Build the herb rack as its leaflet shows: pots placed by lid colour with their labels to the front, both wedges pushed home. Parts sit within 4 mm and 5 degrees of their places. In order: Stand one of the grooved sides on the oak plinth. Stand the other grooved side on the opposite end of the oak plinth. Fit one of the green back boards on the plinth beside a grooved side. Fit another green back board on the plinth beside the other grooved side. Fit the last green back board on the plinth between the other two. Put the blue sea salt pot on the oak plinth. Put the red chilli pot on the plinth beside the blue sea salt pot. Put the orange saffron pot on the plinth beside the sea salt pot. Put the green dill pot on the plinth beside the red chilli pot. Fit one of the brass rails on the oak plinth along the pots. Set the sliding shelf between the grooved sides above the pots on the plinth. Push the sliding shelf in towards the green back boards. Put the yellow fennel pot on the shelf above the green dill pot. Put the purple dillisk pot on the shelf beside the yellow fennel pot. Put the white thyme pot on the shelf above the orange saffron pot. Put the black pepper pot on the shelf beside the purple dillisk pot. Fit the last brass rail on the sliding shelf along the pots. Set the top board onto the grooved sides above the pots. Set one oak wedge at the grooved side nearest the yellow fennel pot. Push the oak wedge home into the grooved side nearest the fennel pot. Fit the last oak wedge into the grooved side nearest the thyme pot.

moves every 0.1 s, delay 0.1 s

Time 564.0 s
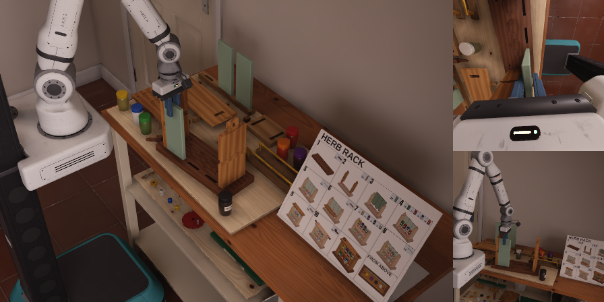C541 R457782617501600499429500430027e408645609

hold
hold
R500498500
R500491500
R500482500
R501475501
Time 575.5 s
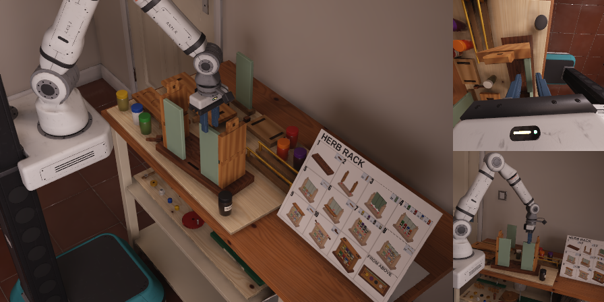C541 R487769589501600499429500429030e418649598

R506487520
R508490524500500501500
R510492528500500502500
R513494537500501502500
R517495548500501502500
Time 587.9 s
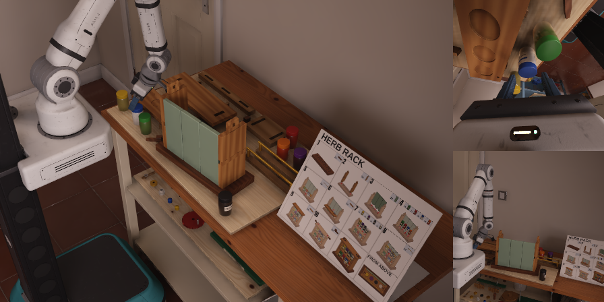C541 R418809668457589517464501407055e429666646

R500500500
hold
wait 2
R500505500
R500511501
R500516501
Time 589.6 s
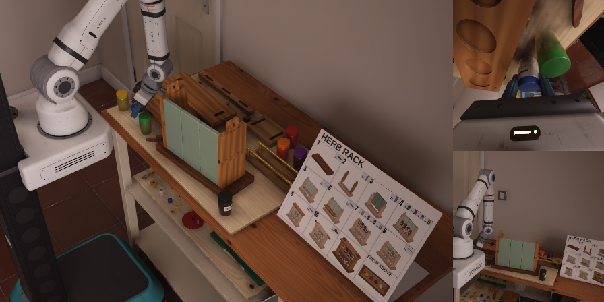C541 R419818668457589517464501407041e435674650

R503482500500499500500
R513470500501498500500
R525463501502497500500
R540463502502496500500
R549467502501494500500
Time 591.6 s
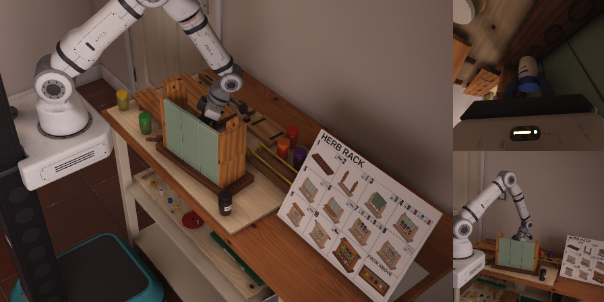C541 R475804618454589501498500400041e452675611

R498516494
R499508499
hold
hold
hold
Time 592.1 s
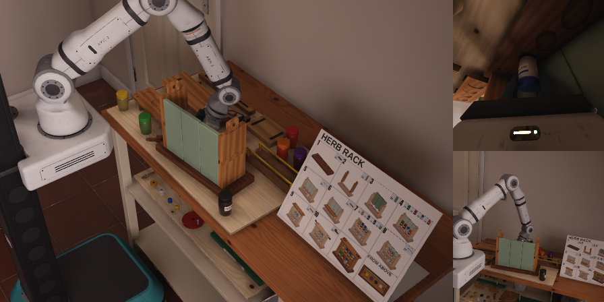C541 R474809615454589500500500400041e454677610

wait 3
R500503501
R500507501
R500508501
R500506500
R500504500
R500502500500500500510
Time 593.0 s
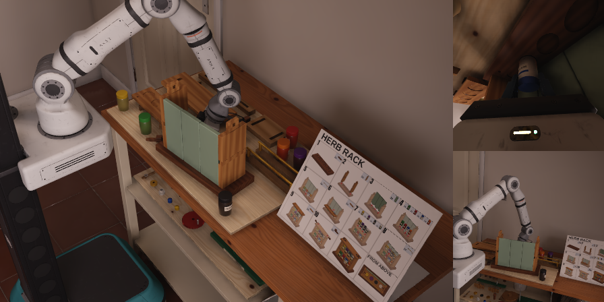C541 R474812615454589500500500400041e456680610

R500500500500500500508
hold
hold
hold
hold
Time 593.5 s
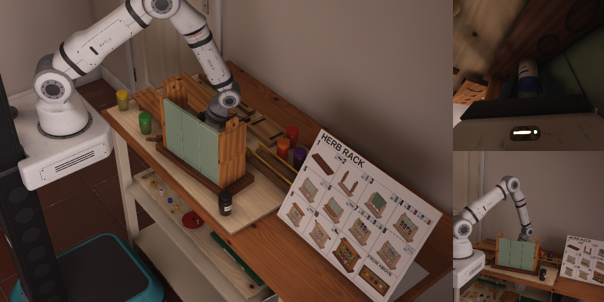C541 R474812615454589500500500400049e456680611

R500500500
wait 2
R500492500
R500483500
R502477500
R507476501501499499500
R522479505501498495500
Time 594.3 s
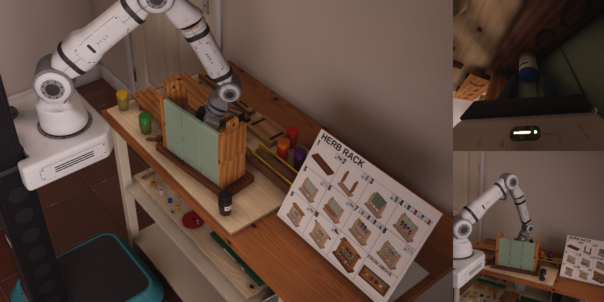C541 R475804616455589500500500400049e452675610

R538484510502497491500
R551491513502496488500
R559496514503495486500
R562498515503494485500
R562499516502494485500
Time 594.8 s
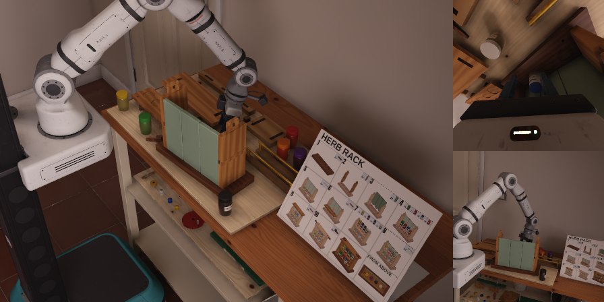C541 R502799622475597501509504400049e453676613

R563500516502494484500
R563501516502495484506
R563501516502495484500
R563502516501494483500
R560504515501494484500
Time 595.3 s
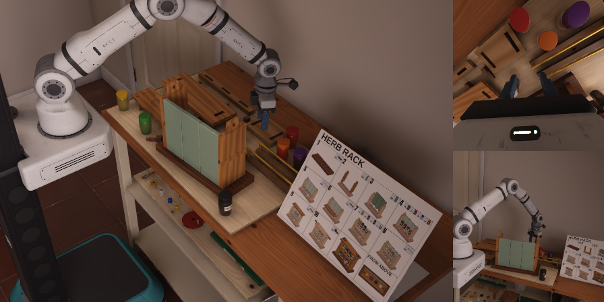C541 R535799631502600503520503402049e460686616

R555507514501495485500
R543512511501496487500
R530515508500497490500
R516516504
R506514501
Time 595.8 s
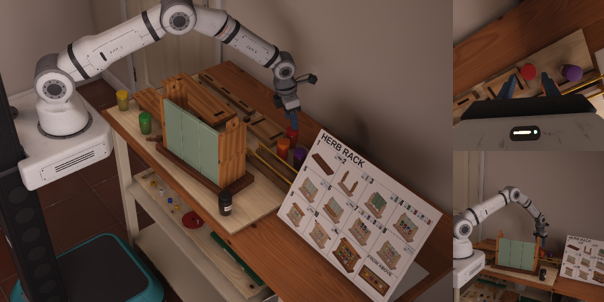C541 R555805637520598505526499404055e466698619

R500508499
R499503499
hold
hold
hold
hold
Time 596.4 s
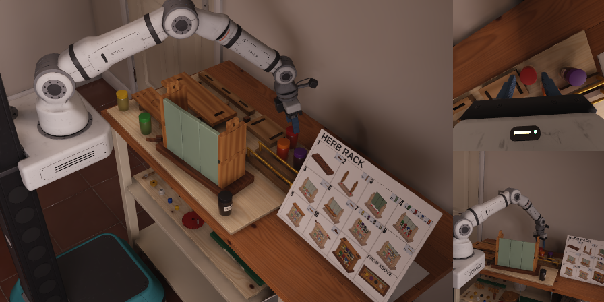C541 R555807636521598505526499404055e466700619

hold
R500505501
R501510501
R501516501
R500518500
R500516500
R500510500501500499460
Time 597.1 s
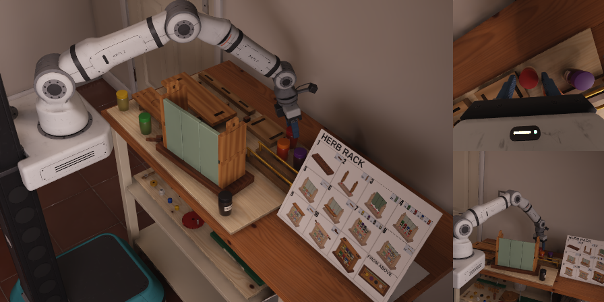C541 R555814637521598505526499404055e468705620

R500506500501500499460
R499502500500500500460
R500500500500500500460
R500499500500500500490
R500499500500500500490
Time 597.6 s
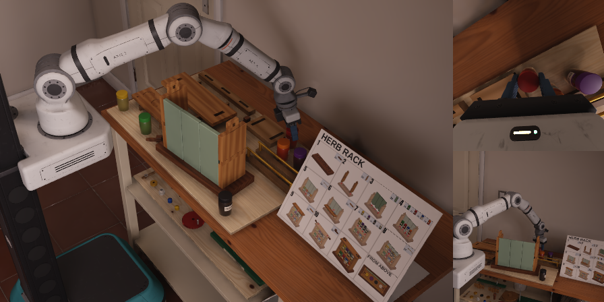C541 R555816637521598506526500404041e469705619

R500498500500500500490
R499490500500501500500
R497481499500504500500
R490474498501514501500
R482472497502525502500
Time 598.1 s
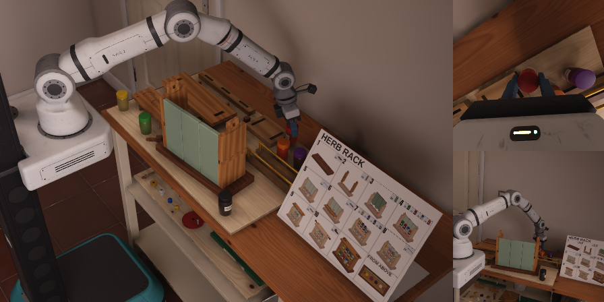C541 R553810636521598504517500402041e466700619

R474475495501532503500
R469481491501536503500
R466486488501538503500
R466489485501538503500
R465491482500538503500
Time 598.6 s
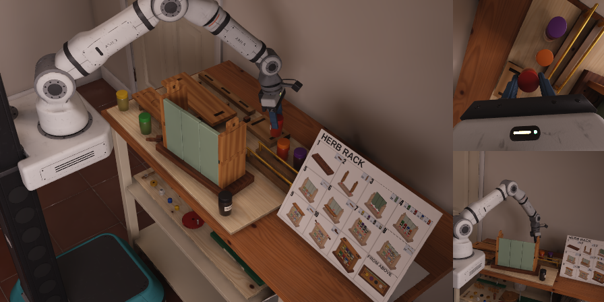C541 R537800631516599494455502411041e458684620

R465494481499538503500
R464496480499538502500
R463498480499538502500
R462500479499538502500
R462501480499538501500
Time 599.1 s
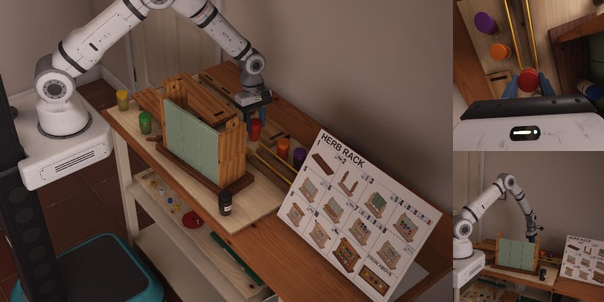C541 R518799620505599485408499461041e452675617

R463501481498538501500
R462502481498538501500
R463503481498538501500
R463503482498537501500
R464504483498537500500
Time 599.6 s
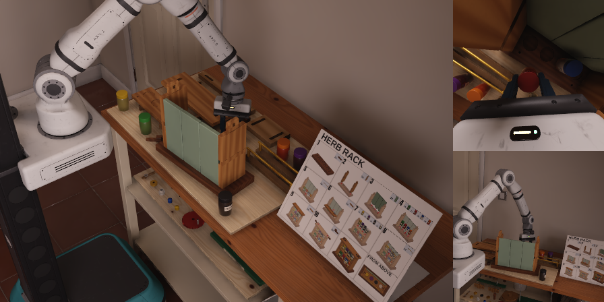C541 R499800610493598483404498528041e447670612

R465507484497535500500
R471510487498530500500
R478512490498524500500
R487514494499514500500
R494513498499506500500
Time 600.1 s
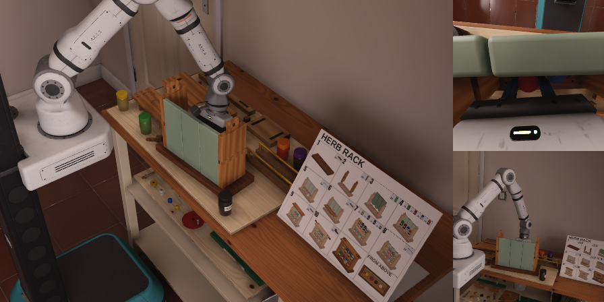C541 R485806604485598485429500570041e447669609

R499508500
R500503500
hold
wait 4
R500503500
R500506500
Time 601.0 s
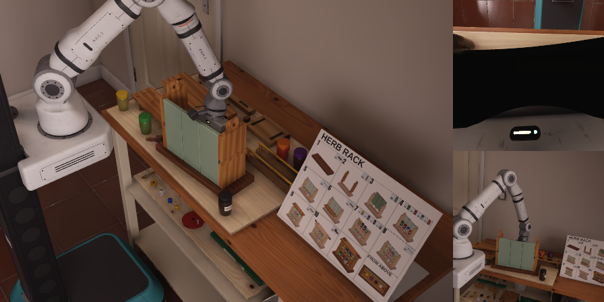C541 R485809604485598485430500571041e449671609

R500508500
R500507500
R500504500
R500501500500500500510
R500500500500500500508
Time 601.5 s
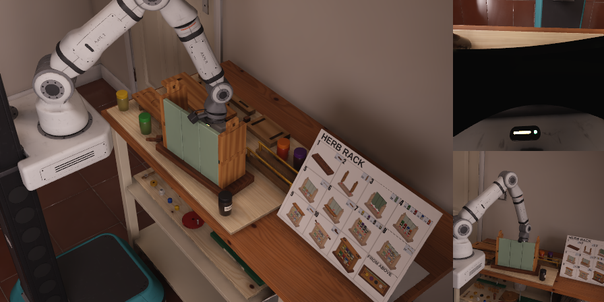C541 R485812604485598485430500571041e451673609

hold
hold
hold
hold
R500490500
R501480500
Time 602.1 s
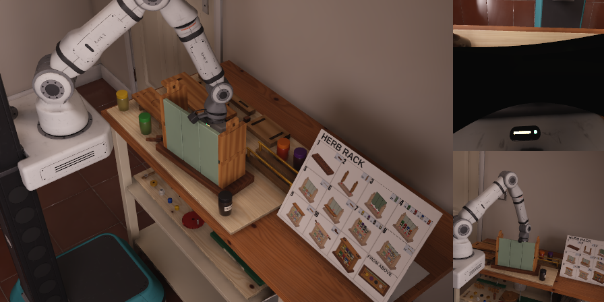C541 R485812604485598485430500571049e450672609

R504473502501498501500
R510473505503493503500
R527479511508484506500
R543487517512475508500
R551495519516470509500
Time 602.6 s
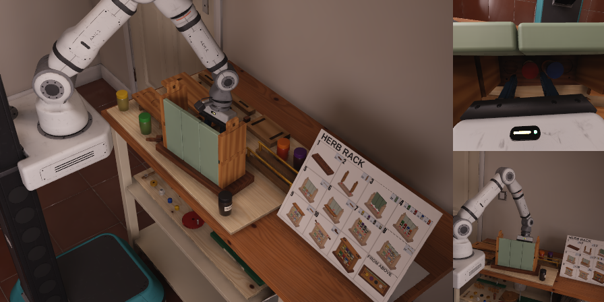C541 R493799607481598489419491558049e448671609

R552499518518467509500
R550500513519467507500
R548500510520467505506
R546500508521468503500
R544501507521469501500
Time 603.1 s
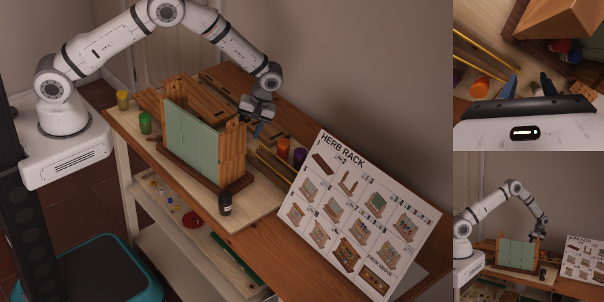C541 R519798615468595507405469497052e464692607

R541501506520470498500
R538501505520471496500
R535502505520473494500
R531506505519475493500
R524510504516480493500
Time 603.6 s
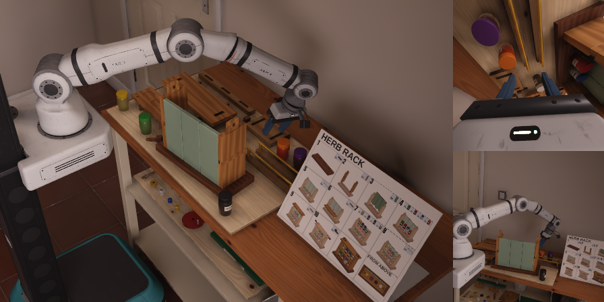C541 R539799619464591523421484440055e474717603

R518514504513485494500
R510516502508492496500
R504516501503497498500
R501509500
hold
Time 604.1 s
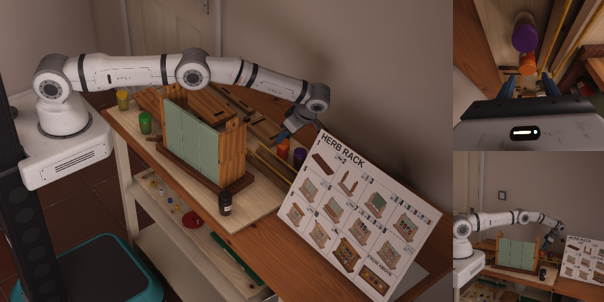C541 R546806620466589531434500425055e476732602

hold
hold
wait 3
R500505501
R500511501
R500516501
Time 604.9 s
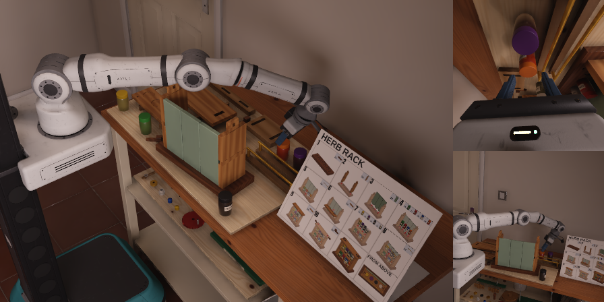C541 R546808620466589531434500425055e476734602

R500517500
R499515500
R500511500500500500460
R500505500500500500460
R500502500500500500460
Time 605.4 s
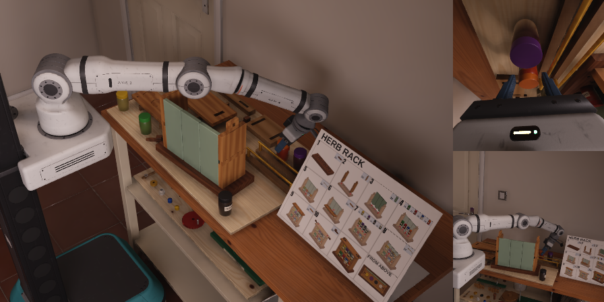C541 R546816620466589531434500425048e476740602

R500499500500500500460
R500499500500500500490
R500499500500500500490
R500498500500500500490
R499491500
R497481501500499500500
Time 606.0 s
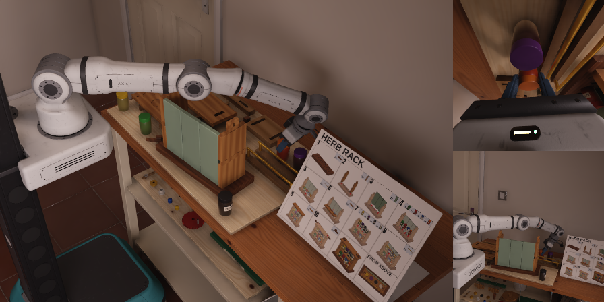C541 R546815620465589530434500425041e476739602

R490469505500496500500
R482464510500493501500
R473467511500491501500
R464477509500490502500
R457485506500489502500
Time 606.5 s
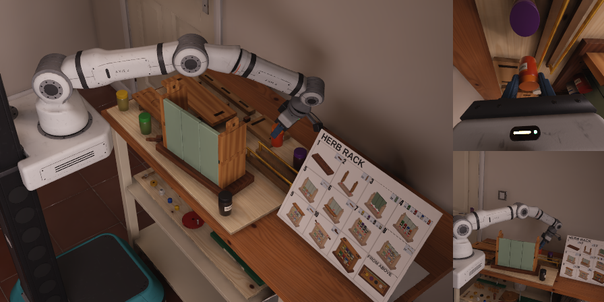C541 R537800624462588527442500419041e472712606

R452491505499488502500
R448495505499488502500
R445497505500489502500
R441499505500489501500
R439500506501488500500
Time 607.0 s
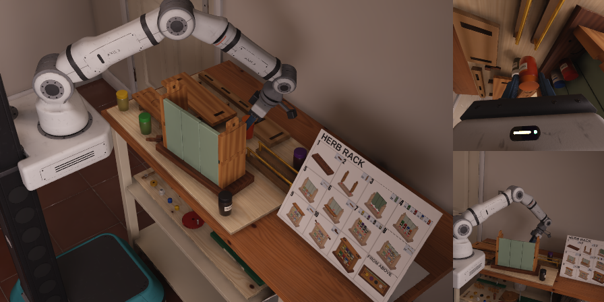C541 R510797627455587518460498408041e462688610

R437501508501488499500
R437503507501489499500
R438506502501489499500
R442509497501490499500
R452513493500492499500
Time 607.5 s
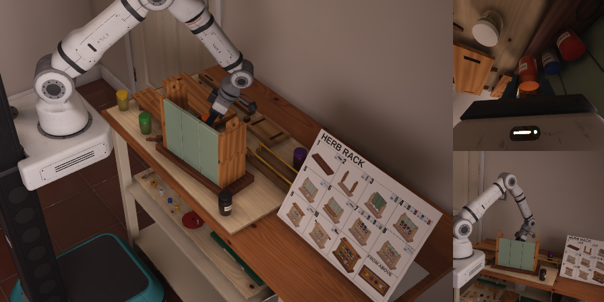C541 R477800629454588510480501402041e449672614

R465516491499494500500
R481517493499496500500
R493515497
R499509500
hold
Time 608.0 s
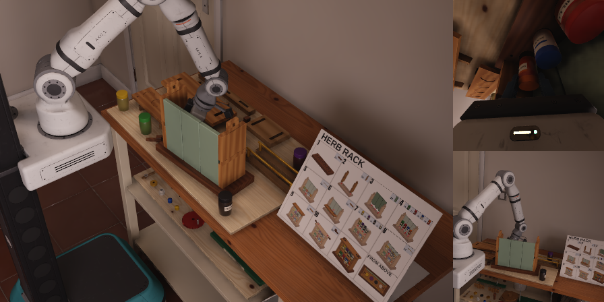C541 R464808626454589505488500401041e450673615

hold
hold
hold
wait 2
R500503499
R499507499
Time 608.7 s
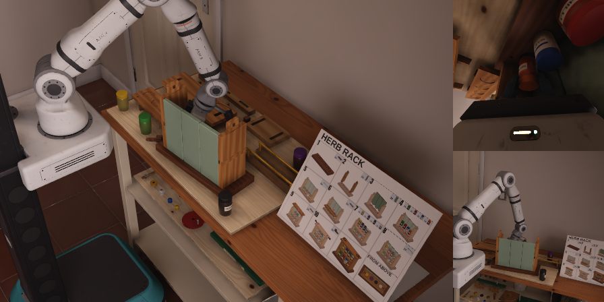C541 R465808626454589506488500401041e450674615

R499508499
R500507500
hold
R500501500500500500510
R499500500500500500506
